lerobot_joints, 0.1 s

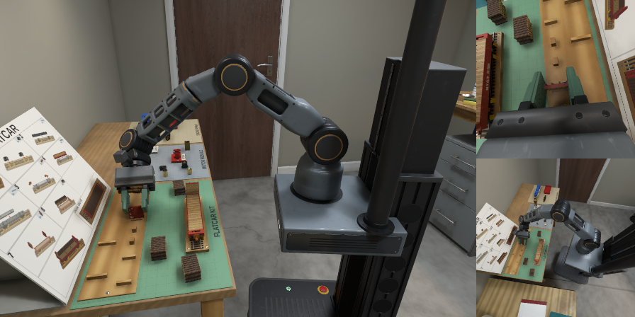R joints -4 48 84 57 73 51, 556 183 41, -18 79 -59, 97 22 0, 35. Torso joints 462. Base. Camera 274 815 477, 3 -91 -42, -100 -4 1
{"j1.pos": -3.7, "j2.pos": 47.9, "j3.pos": 83.7, "j4.pos": 56.7, "j5.pos": 73.1, "j6.pos": 50.7, "grip.pos": 37, "t1.pos": 462.4, "forward.pos": 0.0, "left.pos": 0.0, "turn_left.pos": 0.0}

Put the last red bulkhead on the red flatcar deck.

{"j1.pos": -4.3, "j2.pos": 44.6, "j3.pos": 86.4, "j4.pos": 56.8, "j5.pos": 73.0, "j6.pos": 51.5, "grip.pos": 26, "t1.pos": 462.4, "forward.pos": 0.0, "left.pos": 0.0, "turn_left.pos": 0.0}
